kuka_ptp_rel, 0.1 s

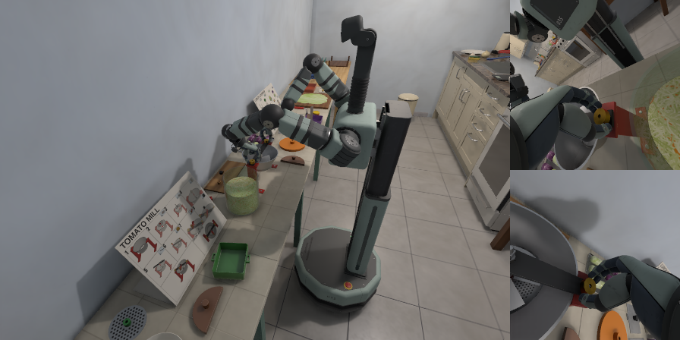R joints 141 0 36 117 48 2 36, 496 -118 946, 0 0 -100, 91 -41 0, 29, tips 12 19 104, 20 60 105, 5 60 105, -9 34 52. L joints 121 9 18 71 -27 -78 -111, 495 110 946, 0 -1 -100, 79 61 0, 30, tips 13 -18 104, 20 -60 105, 5 -61 105, -8 -34 55. Torso joints 701. Base. Camera 67 1083 1629, 32 -75 -57, -93 -36 -5

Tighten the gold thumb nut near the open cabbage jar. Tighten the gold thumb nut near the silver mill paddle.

R: PTP_REL {A1 0.07, A2 5.52, A3 -2.40, A4 1.19, A5 -7.65, A6 2.97, A7 -15.77}
R: GRIP(29.5)
R: SET_middle({middle_x -0.1, middle_y 0.8, middle_z 1.0})
L: PTP_REL {A1 2.32, A2 3.53, A3 2.07, A4 5.73, A5 6.63, A6 7.80, A7 3.23}
L: GRIP(29.9)
